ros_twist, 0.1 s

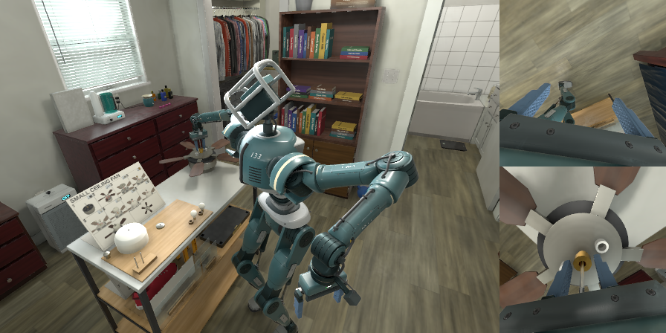R 87 -756 155, -1 -1 -100, 100 8 -1, 39. L 210 528 231, 1 -1 -100, 99 -16 1, 110. Base. Camera 559 822 906, -41 -77 -49, -87 49 -4

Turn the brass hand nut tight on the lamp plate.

right_twist: {linear: {x: 0.000, y: 0.000, z: 0.000}, angular: {x: 0.01, y: -0.01, z: -0.14}}
right_gripper: {position: 0.039}
left_twist: {linear: {x: 0.000, y: 0.000, z: 0.000}, angular: {x: 0.00, y: 0.00, z: 0.00}}
left_gripper: {position: 0.110}
cmd_vel: {linear: {x: 0.000, y: 0.000}, angular: {z: 0.00}}
